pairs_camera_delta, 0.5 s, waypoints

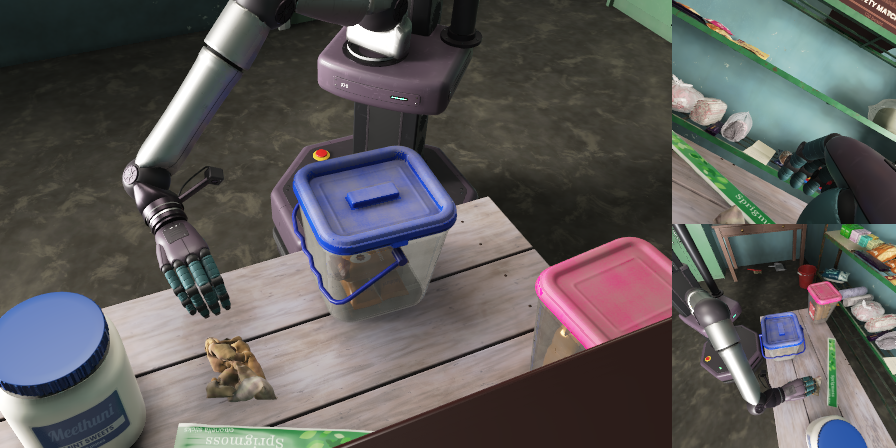R -184 116 1024, 39 90 21, 30 9 -95, 58, tips 15 11 124, 21 83 125, 4 84 125, -12 84 122, -27 86 110. Camera 935, 1 -72 -69

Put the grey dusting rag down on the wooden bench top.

position x=-10 y=-31 z=-11 rotation rx=+0.1 ry=-0.1 rz=-0.2 grip=+17 thumb thumb_x=+0 thumb_y=-9 thumb_z=+0 index index_x=+0 index_y=+9 index_z=+0 middle middle_x=+0 middle_y=+8 middle_z=+0 ring ring_x=+0 ring_y=+9 ring_z=+0 little little_x=+0 little_y=+7 little_z=-2
